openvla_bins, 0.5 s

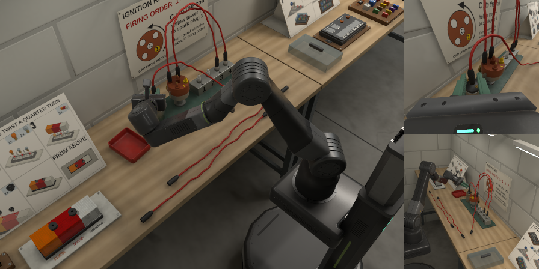R -177 -153 1374, 3 -46 89, 100 0 -3, 24. Base. Camera 1118, -3 -64 -77

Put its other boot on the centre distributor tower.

145 137 118 94 134 71 89 128 128 128
